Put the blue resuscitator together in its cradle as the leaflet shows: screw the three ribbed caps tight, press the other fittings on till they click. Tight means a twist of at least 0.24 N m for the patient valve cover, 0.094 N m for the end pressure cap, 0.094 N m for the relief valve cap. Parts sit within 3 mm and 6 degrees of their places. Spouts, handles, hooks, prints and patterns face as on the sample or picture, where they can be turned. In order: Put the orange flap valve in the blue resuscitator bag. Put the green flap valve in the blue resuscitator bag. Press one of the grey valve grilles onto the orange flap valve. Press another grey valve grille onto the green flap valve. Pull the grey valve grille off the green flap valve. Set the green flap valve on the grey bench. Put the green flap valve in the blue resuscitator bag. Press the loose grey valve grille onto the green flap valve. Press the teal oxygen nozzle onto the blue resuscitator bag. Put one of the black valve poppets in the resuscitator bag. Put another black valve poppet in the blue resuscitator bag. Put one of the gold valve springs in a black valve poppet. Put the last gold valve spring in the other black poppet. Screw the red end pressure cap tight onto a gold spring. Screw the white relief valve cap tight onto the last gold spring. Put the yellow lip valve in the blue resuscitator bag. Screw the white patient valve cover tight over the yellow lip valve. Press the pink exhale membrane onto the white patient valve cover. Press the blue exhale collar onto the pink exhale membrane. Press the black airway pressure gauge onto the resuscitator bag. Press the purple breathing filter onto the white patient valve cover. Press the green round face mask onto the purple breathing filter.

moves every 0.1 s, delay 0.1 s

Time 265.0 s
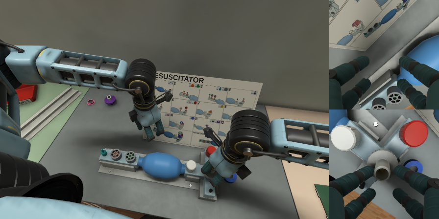C551 R538619286500600500582500558024t518480631i519520631m481519631r481481631e606549252 L485613318500600500558500418038t518527631i519473631m481473631r481527631e410547313

Ri500496500m500496500
Rt501500500i500500501m500500501r500501500
R500500498500502500500t500504499i500496498m500496498r500505498
R498500497500515500500t500508498i500490496m500490496r500510496
R496500496500530500500t500511497i500485494m500485494r500515494e498500502
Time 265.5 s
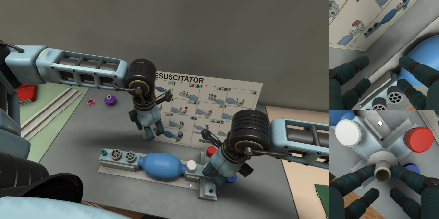C551 R539620286500600500577500564020t519481630i519517631m481516631r481486631e606549252 L485613318500600500558500418038t518527631i519473631m481473631r481527631e410547313

R494500496500542500500e496499504
R493499496500547500500t500510497i500485495
R493499497500548500500
R493499498500545500500i500485494
R495500499500532500500
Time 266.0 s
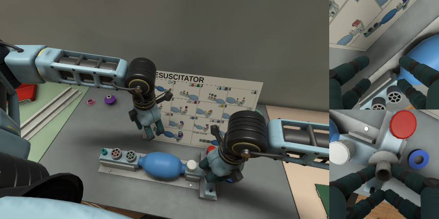C551 R536619285500600500599500514016t518483630i519515631m481507627r481494627e604549253 L485612318500600500558500418038t518527631i519473631m481473631r481527631e410547313

hold
hold
hold
hold
R498500499500511500500t501514494i499477489m500486493r500514493
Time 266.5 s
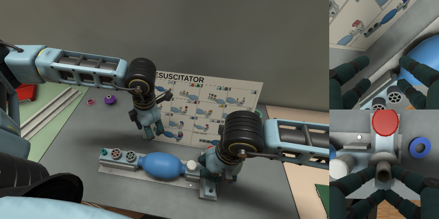C551 R535619285500600500599500487016t518483630i519515631m481507627r481494627e604549254 L485612318500600500558500418038t518527631i519473631m481473631r481527631e410547313

R496499499500522500500t501518493i499473486m500482490r500518490
R495499500500530500500t501518492i499473485
R495499500500531500500i499473486
R496500500500523500500t501516493i499474486
Ri499474487m500484491r500516491
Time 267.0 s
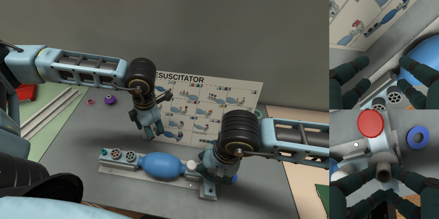C551 R534619285500600500590500456015t517484630i519515631m481506627r481495627e602550255 L485612318500600500558500418038t518527631i519473631m481473631r481527631e410547313

Rt502515493i499475487
Ri499475487r500515491
Ri498475487
Ri498474486r500516490
R500499499t501516493i498473485m500483490r500517490
Rt501508497i499485494m500491495r500509495
Rt500501500i500501500m500499500r500499500
Rt500498500i500502500m500502500r500498500
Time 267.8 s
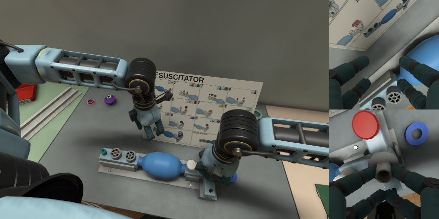C551 R533619285501600500587499451016t518484630i519515631m481506627r481495627e602550256 L485612318500600500558500418038t518527631i519473631m481473631r481527631e410547313

Rt500496500i500504500m500504500r500496500
R501499499500499500500t501489500i500510500m500514502r500485502
R501500500500495500500t501487501i500513500m500518503r500481503
R502500502501490500500t501492501i500509500m500516503r500483503
R503500504501485500500m500511501r500489501
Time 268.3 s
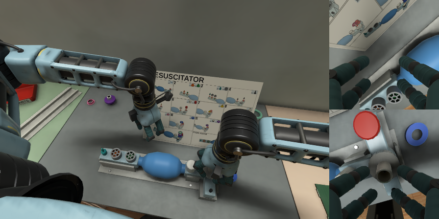C551 R533619286500600500588499453039t518472631i519527631m481521630r481479630e602550256 L485612318500600500558500418038t518527631i519473631m481473631r481527631e410547313

R504500506500480500500m500506501r500494501
R505500507500477500500
R505500506500478500500
R504500505500481501500m500501500r500499500
R503502503500487501500m500501500
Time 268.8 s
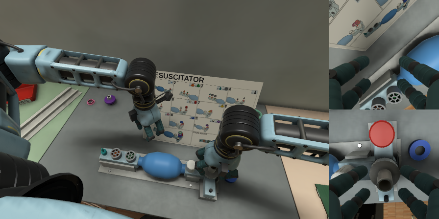C551 R535619288500600500598500481043t519471631i519529631m481528631r481471631e602550255 L485612318500600500558500418038t518527631i519473631m481473631r481527631e410547313

R502505501500492500500
R501510500
R500512499
R500512499
R500510499
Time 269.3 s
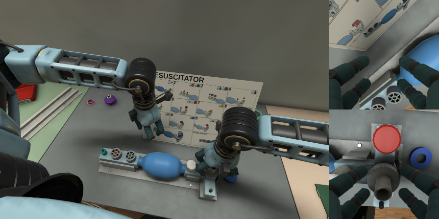C551 R536622289500600500600500490043t519471631i519529631m481529631r481471631e602552256 L485612318500600500558500418038t518527631i519473631m481473631r481527631e410547313

R500507499t500505500i500495500m500495500r500505500
hold
R500501499t500505500i500495500m500495500r500505500
Rt500505500i500495500m500495500r500500499
R501500499501502500500t500505500i500495500m500499500
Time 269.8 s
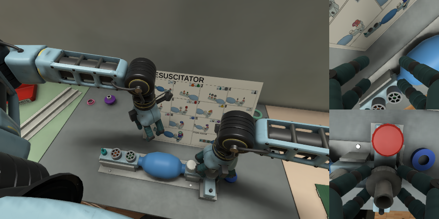C551 R536625289500600500600500490033t519476631i519525631m481525631r481474631e602553256 L485612318500600500558500418038t518527631i519473631m481473631r481527631e410547313

R501500499501506500500t500499500i500495500
R501500499500509500500i500495500e499497501
R500500499500510500500t500504499i500497499m500495499r500503500
R500499499500511501500t500509498i500492497m500489497r500510499
R500499499500511500500t500512497i500486495m500483495r500515497
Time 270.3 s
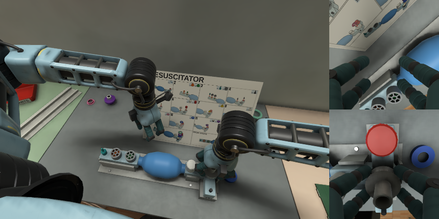C551 R536625289500600500598500481027t519477631i519520631m481525631r481474630e602552256 L485612318500600500558500418038t518527631i519473631m481473631r481527631e410547313

R500499499500509500500t500512496i500484494m500481494r500516496
R500499499500506500500
Ri500486495
Rt500510497
hold
hold
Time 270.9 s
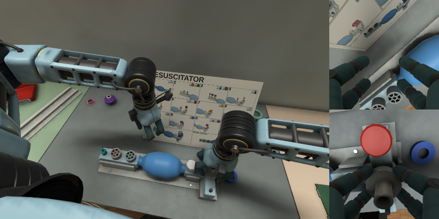C551 R536625289500600500596500473024t519479631i519519631m481524631r481476631e602552256 L485612318500600500558500418038t518527631i519473631m481473631r481527631e410547313

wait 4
R500498499500496500500t500505499i500493498m500491498r500507498
R500498499500491500500t500499500i500499500m500499500r500499500
R500498499501491500500t500498500i500502500m500502500r500498500
R500499499501496500500t500496500i500504500m500504500r500496500
Rt500494500i500509500m500506500r500495500
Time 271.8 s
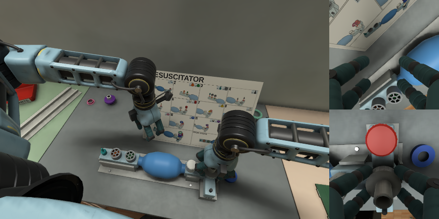C551 R536624289500600500598500481029t519477631i519521631m481526631r481473631e602552256 L485612318500600500558500418038t518527631i519473631m481473631r481527631e410547313

Rt500493500i500509500m500506500r500494500
Rt500496500i500506500m500502500r500498500
Rt500499500i500502500r500501500
hold
R500498499m500499500 L499500500
R500492499 L494501503500498500500
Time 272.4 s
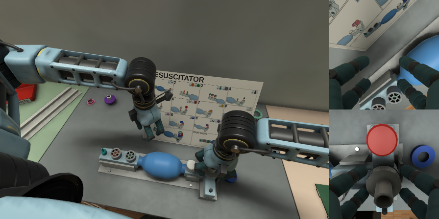C551 R536624289500600500598500481043t519471631i519529631m481530631r481470631e602552256 L485612318500600500558500418038t518527631i519473631m481473631r481527631e410547313

R500484499 L486502509500496500500
R500471499 L472504518500493500500
R501461498 L459506527500491500500
R509460498 L449508534500489500500
R519467497t500494500i500506500m500505500r500495500 L445509537501488500500
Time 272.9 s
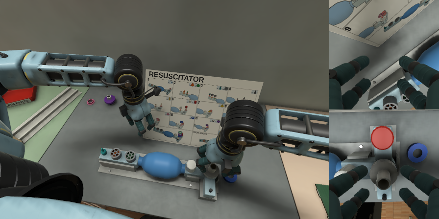C551 R536614289500600501598500481043t519471631i519529631m481530631r481470631e603548255 L475614325501600500564499423038t518527631i519473631m481473631r481527631e403548308

R536477496 L443509539501488501500
R551484495 L444509539501488501500
R562490494 L444509539500488501500
R566494493 L444509539501488501500
R568497493r500499500e525500449 L443510539501487501500
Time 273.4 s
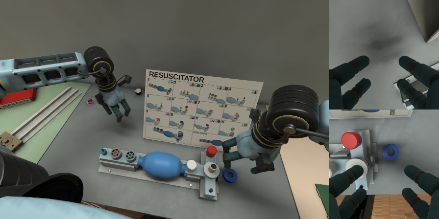C551 R554605288499600501598501481054t519465631i519535631m481534631r481466631e613544242 L452618342501600499577499436038t518527631i519473631m481473631r481527631e392551296

R568499493 L443511539501488501500
R568500493 L443512539501488501500
R568502493 L443513539501488501500
R568504494 L444513539501488501500
R567507493 L445514538501488501500
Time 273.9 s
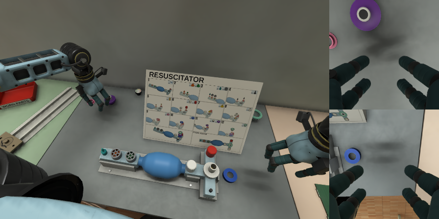C551 R582606286499600501598501481054t519465631i519535631m481534631r481465631e621546221 L427624359501600499587499451038t518527631i519473631m481473631r481527631e390552293

R563510494 L448516536501488501500e512500517
R556513494 L453518533501488501500e515501520
R541515495 L465518525501490501500e515500518
R526515496 L478515516502493501500
R512510498 L490509508
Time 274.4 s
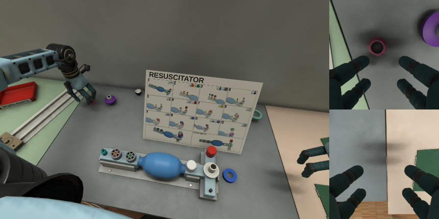C551 R605610284499600500598501481054t519465631i519535631m481534631r481465631e623549209 L407632372501600499594499466038t518527631i519473631m481473631r481527631e395553300

R505505498500500499500
L499501500
hold
L500499499500500500500
L501499499
L501500499
L502503499500498500500
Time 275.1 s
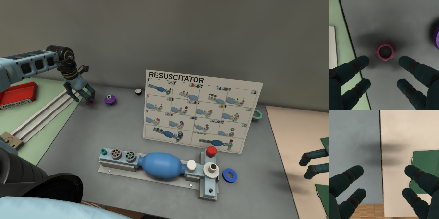C551 R608613283500600500598500481054t519465631i519535631m481534631r481465631e623550208 L406633374500600500595500468038t518527631i519473631m481473631r481527631e396553301

L502508499500496500500
L502514498500495500500
L502519498500495500500
L502517498500496500500
L501513499t500495500i500505500m500505500r500495500
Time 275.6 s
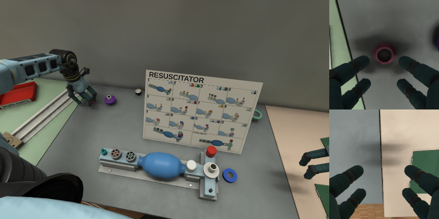C551 R607612284500600500598500481054t519465631i519535631m481534631r481465631e623550209 L406638374500600500596500473038t518527631i519473631m481473631r481527631e397554303

L501507499
Lt500495500i500505500m500505500r500495500
Lt500499500i500502500r500498500
L500499499t500499500i500502500r500498500
Lt500499500m500502500
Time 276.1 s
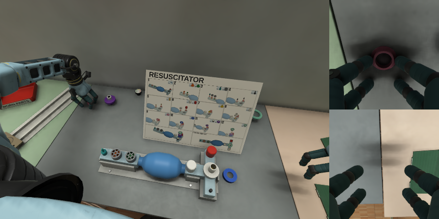C551 R607612283500600500598500481054t519465631i519535631m481534631r481465631e623550208 L407642373500600500597500475028t518522631i519478631m481478631r481522631e398556304

Li500502500
Li500501500m500501500
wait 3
L501492498
L503485497
L513478490
L524476481500501500500
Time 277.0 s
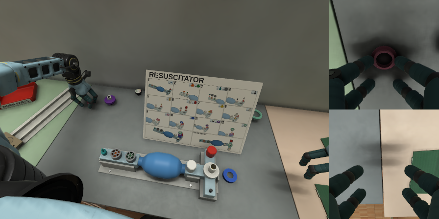C551 R607612283500600500598500481054t519465631i519535631m481534631r481465631e623550208 L407640373500600500597500475026t518521631i519479631m481479631r481521631e398555303

L538476472500502500500
L546478465
L551480462500502500500
L553482461500502500500
L553484460499503499500
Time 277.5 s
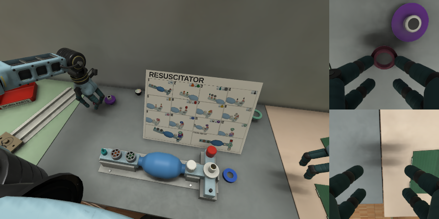C551 R607612284500600500598500481054t519465631i519535631m481534631r481465631e623550209 L422630363499600501596501473026t518521631i519479631m481479631r481521631e391553296

L553484460499503499500
L554485460499503499500
L554485460499503500500t500499500
L554486460
L554486460499503499500
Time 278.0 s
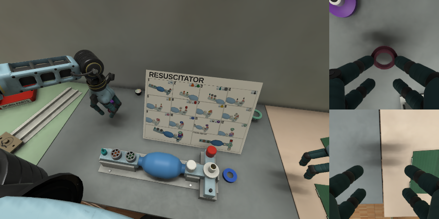C551 R607613284500600500598500481054t519465631i519535631m481534631r481465631e623550209 L444624346499600501595501469026t518521631i519479631m481479631r481521631e390552294

L554487460
L554488459499503499500
L554488459
L554488459499503500500
L554488460499503499500
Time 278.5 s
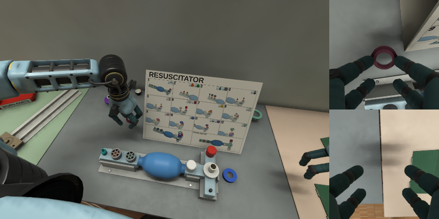C551 R607613284500600500598500481054t519465631i519535631m481534631r481465631e623550209 L467618330499600501594501465026t518521631i519479631m481479631r481521631e397552302

L554489459499503499500i500501500
L554489459499503499500
L554489459e556476531
L554489460500503500500
L554489460500502500500i500502499
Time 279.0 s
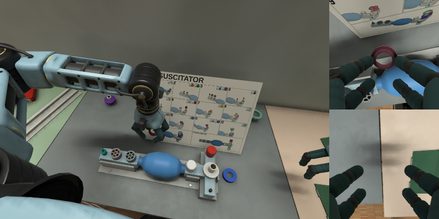C551 R607612284500600500598500481054t519465631i519535631m481534631r481465631e623550209 L490613313500600501592500461026t518521631i519479631m481479631r481521631e414550316

L554490459499503499500
L554491459
L554493459499503499500
L554494460i500501500
L551496461500503499500
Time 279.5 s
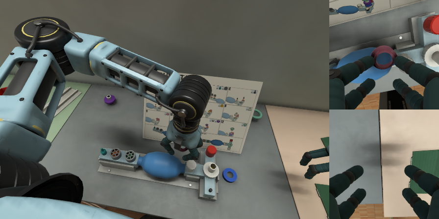C551 R607612284500600500598500481054t519465631i519535631m481534631r481465631e623549209 L513609297499600501591501458025t518521631i519479631m481479631r481521631e443542323

L546499465
L535502473499502499500i500499500
L523505482
L511505491499501499500
hold
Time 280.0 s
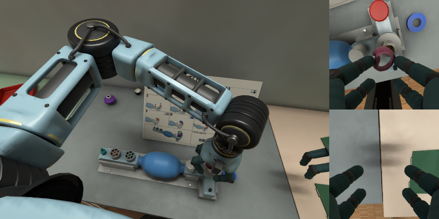C551 R607612284500600500598500481054t519465631i519535631m481534631r481465631e622550209 L530608284499600501589501455025t518521631i519479631m481479631r481521631e465543321

hold
hold
hold
L500502502
L501505504
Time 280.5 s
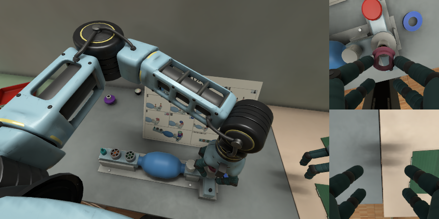C551 R607612284500600500598500481054t519465631i519535631m481534631r481465631e623550209 L532609283500600500589500455026t518520631i519479631m481479631r481521631e467544321

L501508505
L501509504
L500507503
hold
hold
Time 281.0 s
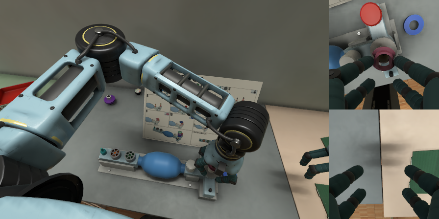C551 R607612284500600500598500481054t519465631i519535631m481534631r481465631e623549209 L533612285500600500589500455026t518520631i519479631m481479631r481521631e467545321

hold
hold
hold
L498499499
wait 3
L498501500
L498502500
L499505500
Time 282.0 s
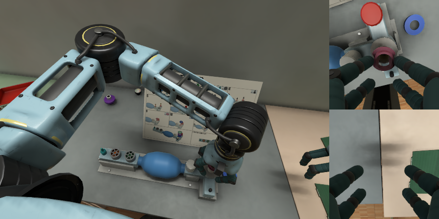C551 R607612284500600500598500481054t519465631i519535631m481534631r481465631e623550209 L532613285500600500589500455026t518520631i519479631m481479631r481521631e466545321

L499507500
L499510499
L499511499
L499512499e501501500
Re500496501 L498512500t500501500e501502500
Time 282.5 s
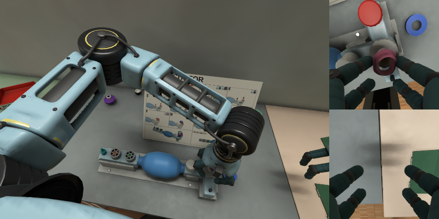C551 R607612284500600500598500481054t519465631i519535631m481534631r481465631e623550209 L533616285500600500589500455026t518520631i519479631m481479631r481521631e467547321

L498511500
L499509499
L499507499
hold
hold
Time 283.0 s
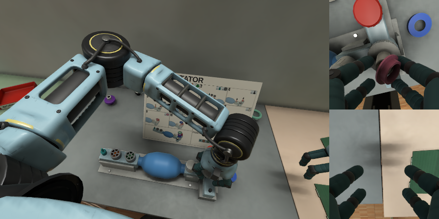C551 R607613283500600500598500481054t519465631i519535631m481534631r481465631e623549209 L532621285500600500589500455027t518521631i519479631m481479631r481521631e468549321

hold
hold
Lt500499500
L499499500
hold
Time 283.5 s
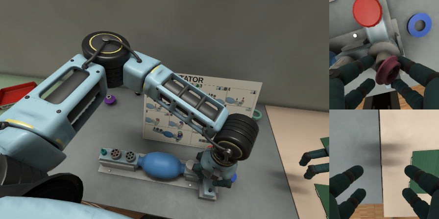C551 R607613284500600500598500481054t519465631i519535631m481534631r481465631e623549209 L532621285500600500589500455026t518521631i519479631m481479631r481521631e467549321

L499498499
L499497499
hold
L498497499
hold
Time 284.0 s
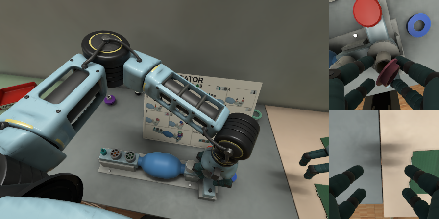C551 R607613284500600500598500481054t519465631i519535631m481534631r481465631e623549209 L533621285500600500589500455026t518520631i519479631m481479631r481521631e468548321

hold
L499499499
hold
hold
hold
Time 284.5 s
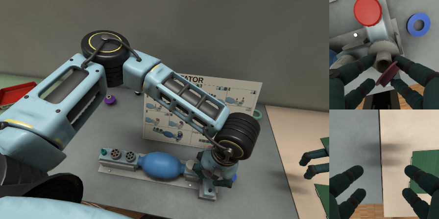C551 R607613284500600500598500481054t519465631i519535631m481534631r481465631e623549209 L532620285500600500589500455026t518520631i519479631m481479631r481521631e467548321

hold
hold
L498500499
L498500498
L497500497
